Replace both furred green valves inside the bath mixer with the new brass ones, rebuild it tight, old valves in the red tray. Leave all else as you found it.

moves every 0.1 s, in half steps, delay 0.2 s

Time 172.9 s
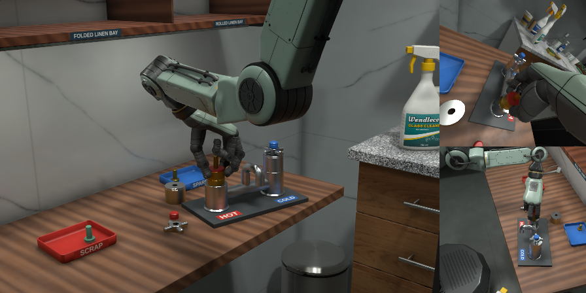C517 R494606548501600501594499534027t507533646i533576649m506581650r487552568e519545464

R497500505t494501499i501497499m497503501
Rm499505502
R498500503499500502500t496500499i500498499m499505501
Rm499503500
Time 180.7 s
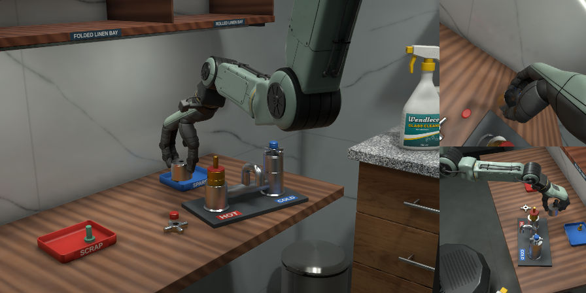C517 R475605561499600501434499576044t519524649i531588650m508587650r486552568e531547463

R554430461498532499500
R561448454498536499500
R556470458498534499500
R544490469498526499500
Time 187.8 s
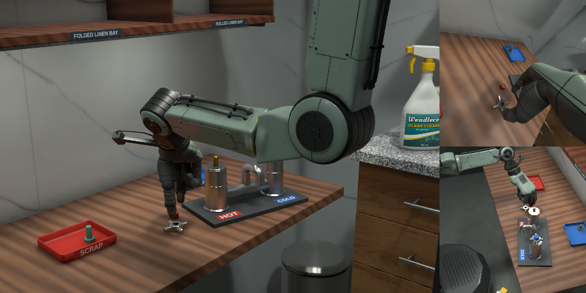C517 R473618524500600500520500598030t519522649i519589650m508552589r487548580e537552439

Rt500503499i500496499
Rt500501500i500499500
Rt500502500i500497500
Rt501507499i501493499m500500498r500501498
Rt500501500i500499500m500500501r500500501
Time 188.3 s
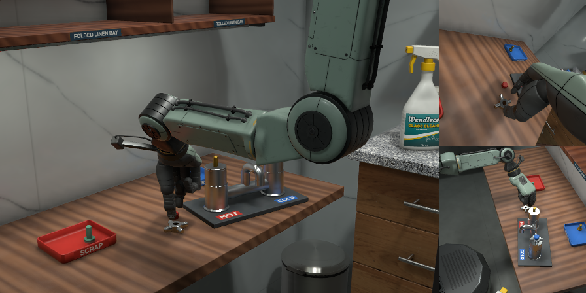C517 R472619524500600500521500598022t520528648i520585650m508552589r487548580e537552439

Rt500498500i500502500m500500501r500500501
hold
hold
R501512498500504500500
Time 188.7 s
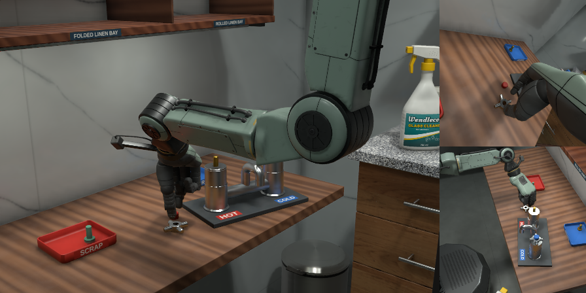C517 R472619524500600500520500598019t520530648i520583650m508552589r487548580e537552439

R501526498500506500500
R500532500500504500500
R500530500500504500500
R501528498
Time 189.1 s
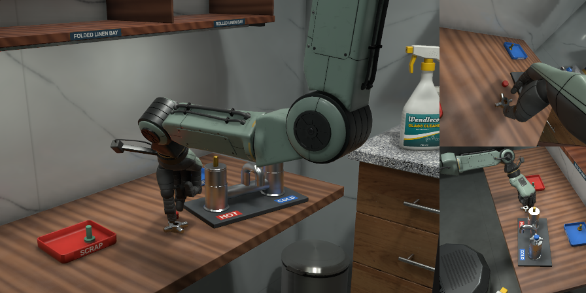C517 R473622524500600500523500597022t520527649i520584650m508552590r487548580e536552439

R501524498
hold
R500502500
R500500500
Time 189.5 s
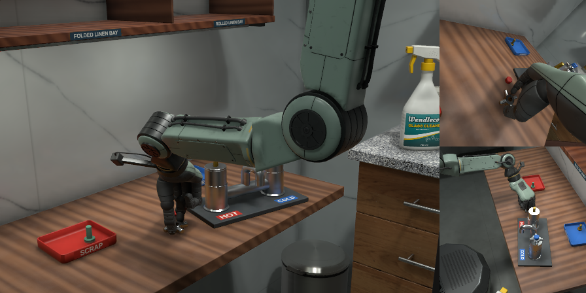C517 R473628523500600500525500597022t520527649i520584650m508552590r487548580e535552440

hold
Rt500502500
Rt500505500i500496500
hold
Rt500504500
Rt500504500i500496500
Ri500496500
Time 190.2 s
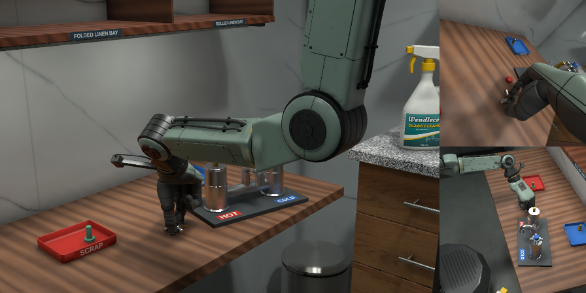C517 R473629523500600500524500597017t520531649i520582650m508552590r487548580e535552440

Rt499504500i500496500
Rt500499500i500501500
Rt500505499i500495499m500500499r500500499
Rt501510497i502489497m500500496r500500496
Rt501515496i502485496
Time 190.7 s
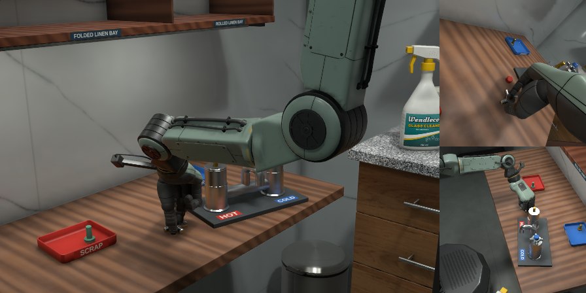C517 R473629523500600500524500597012t520534649i520579650m508552590r487548580e535552440

Rm500500496r500500496
Rt501514496i502486496m500500496r500500497
Rm500500496r500500497
Rm500500496r500500497
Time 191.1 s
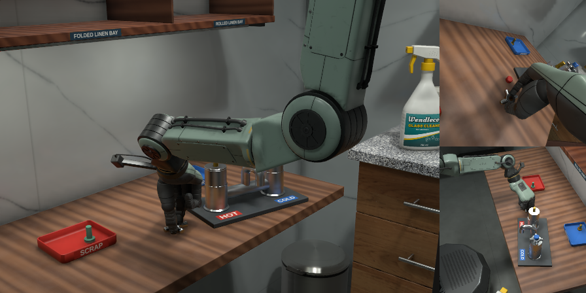C517 R473629523500600500524500597010t519536648i521577650m508552585r487548575e535552440

R500496500m500500496r500501497
R500480500m500500496r500501497
R500462500
R500450500m500501497r500501497
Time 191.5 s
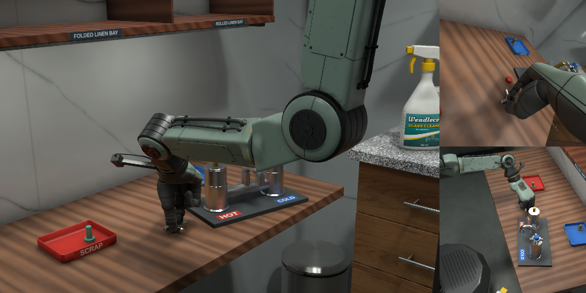C517 R473628523500600500524500597009t520536648i521577650m508552580r487549571e535552440

R502442501
R502436504
R508434510t502514496m500501499r499502499
R524432525
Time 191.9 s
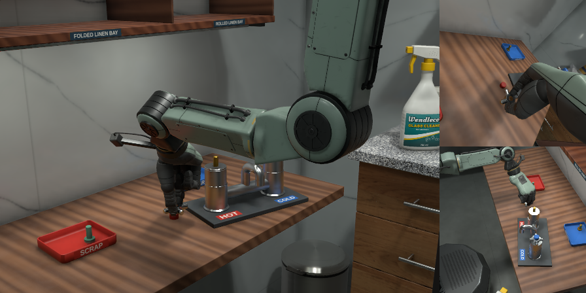C517 R473616524500600500524500597010t520536648i521577650m508553576r487550568e536552439

R541432543
R550434554
R555436558
R559450560
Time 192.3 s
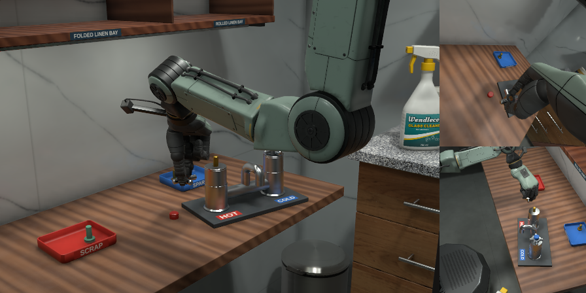C517 R479601531500600500524500597010t520536648i521577650m508554576r486552568e537552439

R559466560
R547484549
R532494535
R517500518
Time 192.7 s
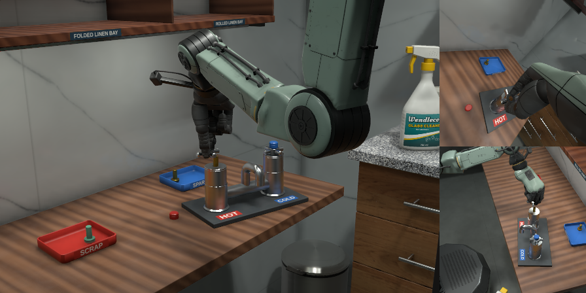C517 R492591544500600499524501597010t520536648i521577650m508554576r486552568e536552443

hold
hold
hold
hold
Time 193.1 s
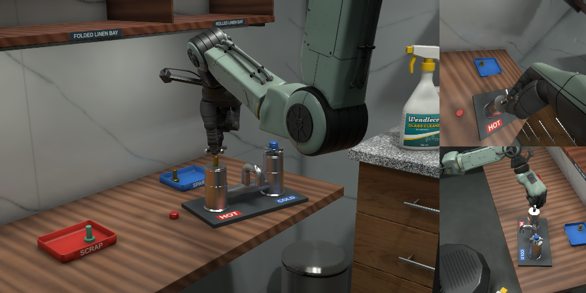C517 R495591547500600500524500597010t520536648i521577650m508554576r486552568e536552445

hold
hold
R500504500
R501508498
R501510498
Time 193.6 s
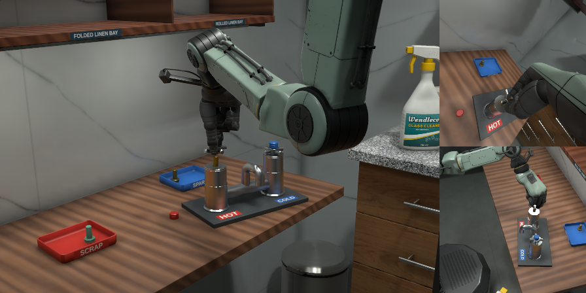C517 R495591547500600500524500597010t520536648i521577650m508554576r486552568e536552445

R500510500
R500510500
R500508500
R500506500
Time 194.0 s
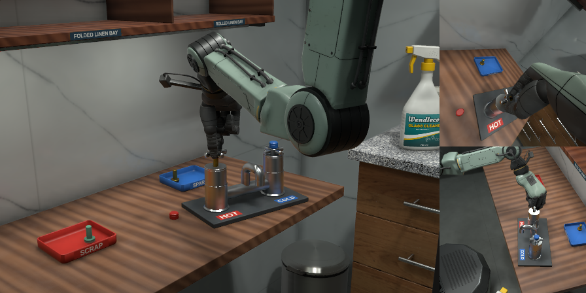C517 R495594547500600500524500597010t520536648i521577650m508554576r486552568e536552444

hold
hold
hold
Rt501507498i501493498
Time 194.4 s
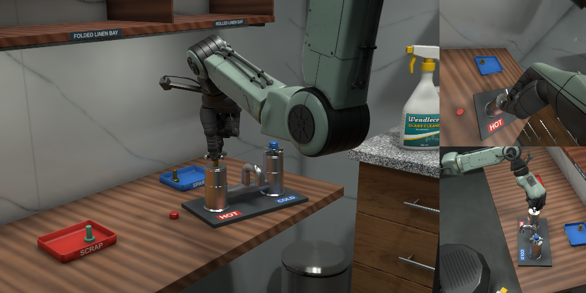C517 R495595547500600500524500597010t520536648i521577650m508554576r486552568e537552444

R500500500500498500500t500501500i500499500
Rt500499500i500501500
hold
R500500500500498500500t500499500i500501500
R500498500t500499500
R500486500500498500500t500498500i500502500
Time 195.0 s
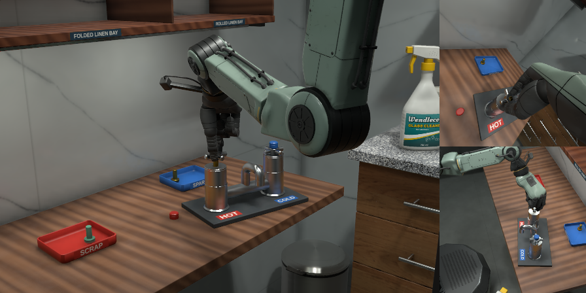C517 R495595547500600500524500597013t520534648i521579650m508554576r486552568e537552444

R498476499500496500500
R498482499500488500500i500501500m500499502r500499502
R500494500500478500500t500499500m500499507r500498506
R502500501500472500500t500498500r500499506
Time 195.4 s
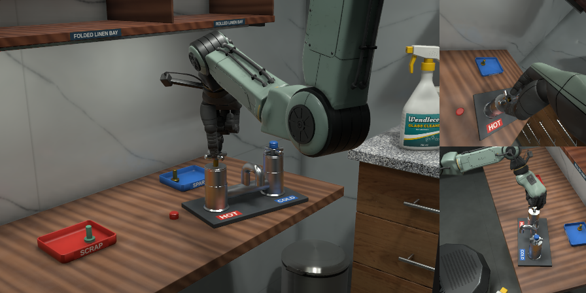C517 R495592547500600500521500598016t520533648i520581650m508554576r486552568e537552444

R501498503500468500500i500501500m500499505r500499507
R500498500500466500500m500500503r501499506
R500498500502468501500m500500503r501498505
R500498500502468501500
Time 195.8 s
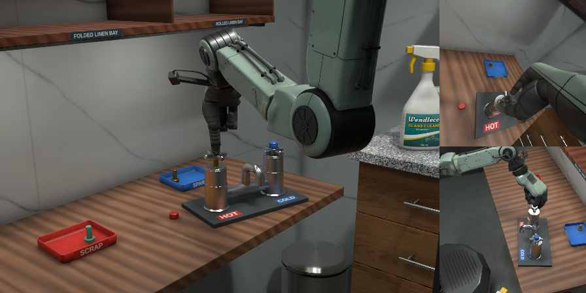C517 R495591547500600500501500600017t520531648i521581650m508553582r486550574e538552443

R500498500500466500500m500500503
R500498500500468500500r500500501
R499498502499468502500m500500503
R499498502499468502500m500500503
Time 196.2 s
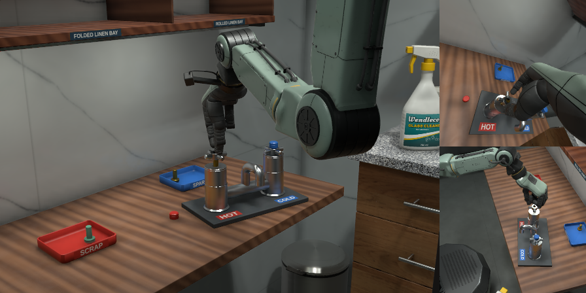C517 R495591547500600500475500597018t520531648i521582650m508553585r487548579e540552441

R502498501500472500500
R502500501500480500500
R500500500500486500500
R499500497500492500500
